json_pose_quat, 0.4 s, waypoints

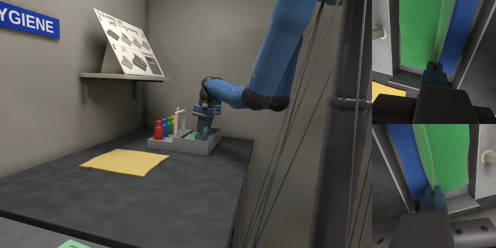R 430 -312 86, 15 -1 -99, 99 1 15, 4. L 428 -128 86, 16 0 -99, -99 -1 -16, 4. Base. Camera 150 982 312, 29 -94 -17, -95 -30 4
{"right": {"position": [0.430, -0.312, 0.086], "rotation": [0.058, 0.702, 0.708, 0.051], "gripper": 0.004}, "left": {"position": [0.428, -0.128, 0.086], "rotation": [0.055, -0.708, 0.702, -0.057], "gripper": 0.004}, "base": [0.000, 0.000, 0.000]}

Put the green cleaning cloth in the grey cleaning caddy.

{"right": {"position": [0.409, -0.313, 0.064], "rotation": [0.014, 0.704, 0.710, 0.008], "gripper": 0.000}, "left": {"position": [0.408, -0.128, 0.065], "rotation": [0.009, -0.708, 0.706, -0.015], "gripper": 0.000}}
